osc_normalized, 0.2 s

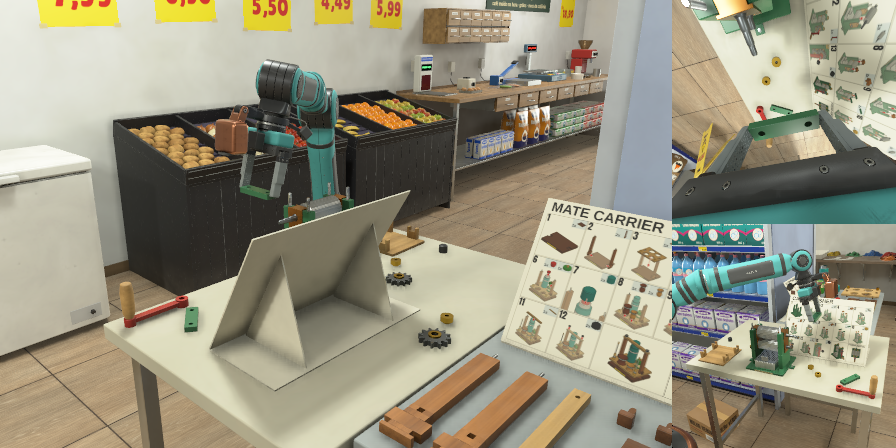R 739 -484 1087, 9 -27 -96, 94 34 0, 92. Base. Camera 1889 -863 1401, -85 42 -31, 44 90 0

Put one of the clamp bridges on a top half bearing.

[-0.145, 0.247, -0.027, -0.003, 0.000, 0.011, -0.48, 0.000, 0.000, 0.000]
